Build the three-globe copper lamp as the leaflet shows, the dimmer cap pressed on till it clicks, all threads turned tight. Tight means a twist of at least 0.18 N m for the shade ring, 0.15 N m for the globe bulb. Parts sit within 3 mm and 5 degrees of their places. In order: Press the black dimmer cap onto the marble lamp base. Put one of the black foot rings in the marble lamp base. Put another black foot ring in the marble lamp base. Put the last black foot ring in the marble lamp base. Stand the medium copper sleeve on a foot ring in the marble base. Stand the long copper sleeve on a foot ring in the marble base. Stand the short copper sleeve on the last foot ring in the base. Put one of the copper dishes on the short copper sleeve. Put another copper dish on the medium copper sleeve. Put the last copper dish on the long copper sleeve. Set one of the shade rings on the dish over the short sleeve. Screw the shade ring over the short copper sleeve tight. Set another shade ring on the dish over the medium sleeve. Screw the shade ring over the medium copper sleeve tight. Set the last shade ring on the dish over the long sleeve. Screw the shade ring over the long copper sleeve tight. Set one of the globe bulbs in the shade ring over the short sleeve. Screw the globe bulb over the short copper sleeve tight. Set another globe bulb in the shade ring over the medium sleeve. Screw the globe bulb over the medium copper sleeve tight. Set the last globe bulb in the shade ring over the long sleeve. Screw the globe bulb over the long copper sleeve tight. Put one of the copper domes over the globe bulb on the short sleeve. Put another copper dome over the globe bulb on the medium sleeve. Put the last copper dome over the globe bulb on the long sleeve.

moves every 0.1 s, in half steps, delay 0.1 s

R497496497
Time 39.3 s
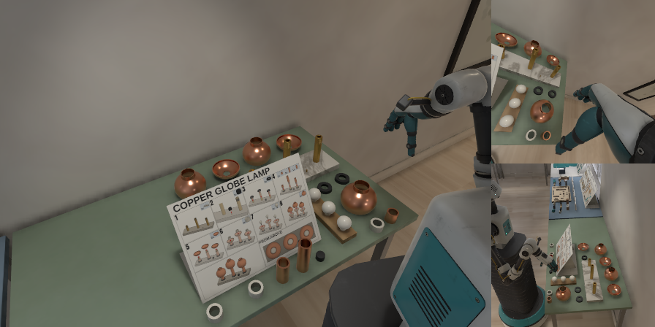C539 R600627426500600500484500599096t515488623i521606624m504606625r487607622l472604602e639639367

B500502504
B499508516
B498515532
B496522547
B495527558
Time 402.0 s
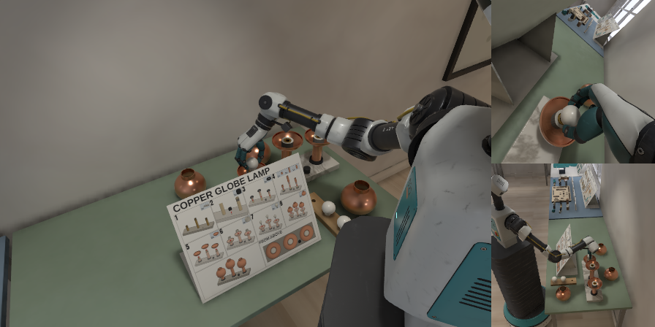C539 R498675466501600500407501464037t515520624i524572625m506572625r490540564l479539558e577624422

R500496496502594501500l501501497
R499496497502592501500r500500497
R501496498500594500500
R501496498502594501500t503522495r500501497l500500498
R501496498502586501500
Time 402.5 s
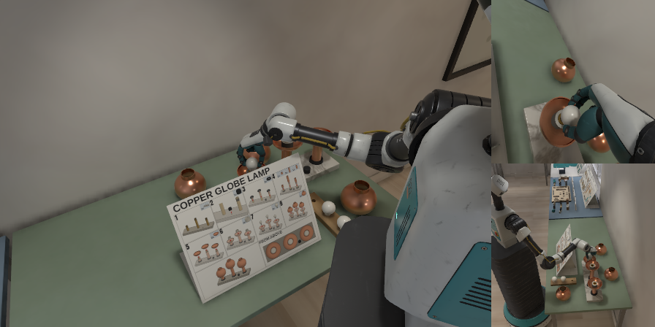C539 R498675466500600500409501541036t514520624i524572625m506572625r490540560l479540554e589632415

R501494498502572501500t502515497i499491498m500492498r500500499
R501494498502542501500t500504500i500497500m500498500r500500501l500500501
R501494498503510499500t500499500i500501500m500501500r500499502
R501496498501474498500t500497500i500503500m500503500
R501496498500446500500t500495500i500506500m500505500r500500501l501500501
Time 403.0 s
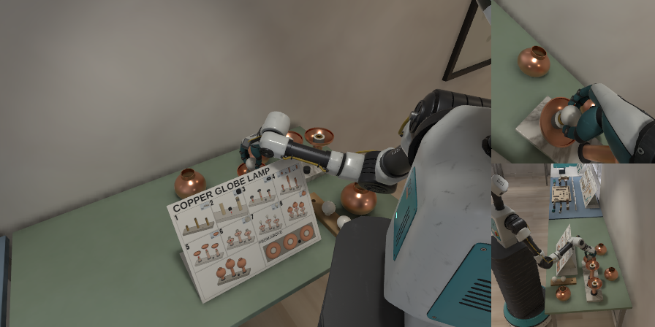C539 R498675466500600500437500578039t514519625i524573626m506573626r490540559l479540553e583639406

R501496498500422500500t500495500i500506500m500506500r500500502l500500502
R502496496500412500500t501498500m500504500
R499496497500408500500i500501500r500500502
R499496497499408502500r500500502l500500502
R497494496499408502500r500500502
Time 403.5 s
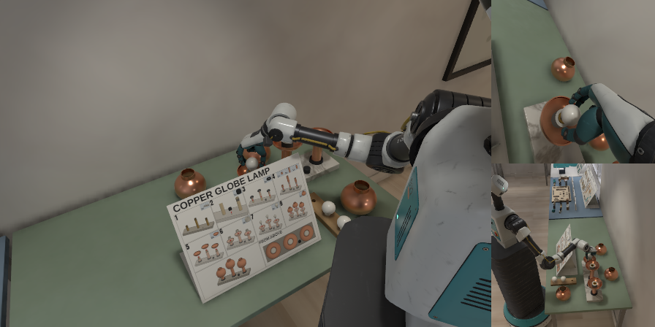C539 R498675466501600500404501528050t515514625i524579626m506579626r491540562l478540555e589630417

R499494497499408502500r500500502l500500502
R498496499499404502500r500500502l500500502
R499496497500404500500t500503500i500497500m501497500r499501503l501499502
R498494495500410500500t500505500i500494500m501495500
R498494495500420500500t500505500m500494500
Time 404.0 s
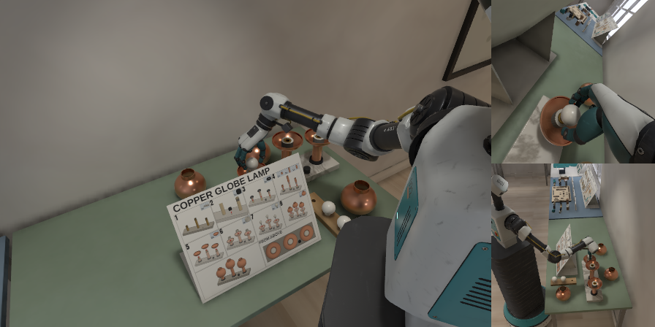C539 R498675466500600501413500451048t515515625i524578626m506579626r490540565l478539559e573623423

R499496493498446499500t500505500i499494500m500494500
R501496494t500499500i499499500m500494500
R503496495501494498500t499500500m500494500
Rt500507499i500496499m500498499r500500499
Rt500516497i500491498m500495497r500500497l500501498
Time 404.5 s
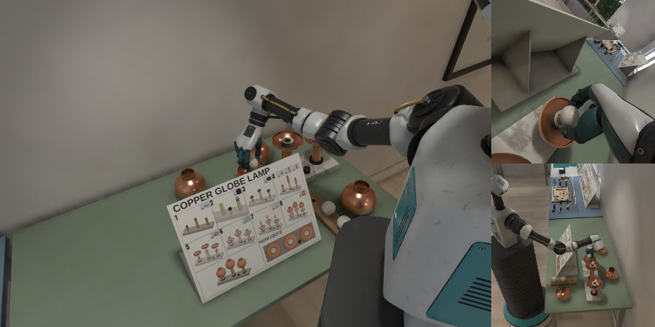C539 R498675466500600500438500422040t516517625i523573626m506571626r490540566l479539559e556618423

Rt501518496i500491498m500494497l501500497
Rt501517497m500492498r500500497l501500497
R502494496500508500500t501517497i499491499r500500497l501500497
R502494496500532500500i498491498r500500497
R504496497500558500500t502518496m499492497r500500497l500500498
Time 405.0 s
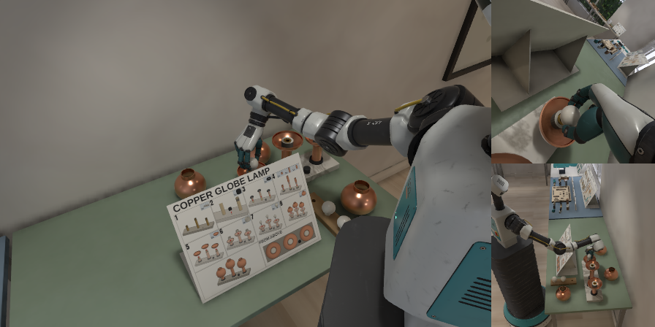C539 R498675466500600500437500423037t515519624i524571625m507571625r490540562l479539556e557618423

R504496497502580501500t502519496i498490498m499491497r500501497l500500498
R503496499502592501500t502521496i499489498m500490497l500501498
R504496497500596500500t503522495r500501497l500501498
R502496496499594502500i499488497m500489496
R502496496499592502500r500501498l500501499
